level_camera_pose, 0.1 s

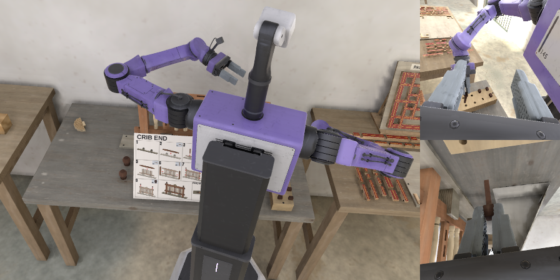R 391 1093 1076, -64 76 9, -3 9 -100, 13. L 164 752 1146, 83 25 -50, -52 -1 -86, 60. Base. Camera 1276, 5 69 72, 100 -7 0
R598773519436576509497509400013 L541688537583525450448499414060 B500500500

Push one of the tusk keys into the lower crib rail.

R594768540436576513496514401000
